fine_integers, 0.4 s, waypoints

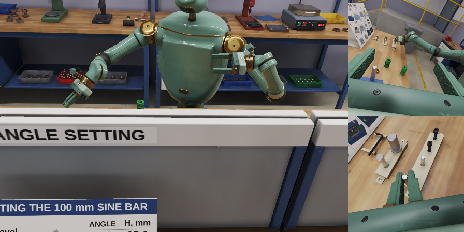R 668 -385 88, 69 -41 -60, -51 -86 0, 9. L 423 225 315, 33 -94 -7, -93 -33 13, 110. Base. Camera 1622 505 806, -79 -30 -53, -38 93 4
66825,-38460,8795,25172,-6906,12671,862,42332,22508,31544,15511,-9588,13170,11000,0,0,0

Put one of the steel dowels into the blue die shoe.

60759,-25292,9317,27305,-2293,13698,0,42301,22496,31547,15513,-9591,13177,11000,-1,-4,-2
